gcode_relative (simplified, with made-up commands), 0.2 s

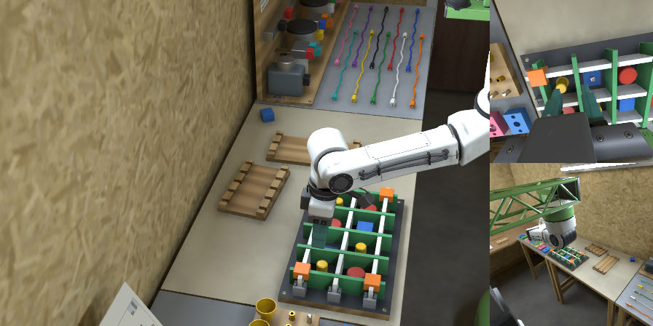R 658 462 110, 5 0 -100, 4 -100 0, 33. Base. Camera 473 1520 1081, 25 -77 -59, -96 -28 -4

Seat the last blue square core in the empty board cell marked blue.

G91 G1 X20.6 Y-42.2 Z5.0 A0.1 B0.5 C1.7 S53.5
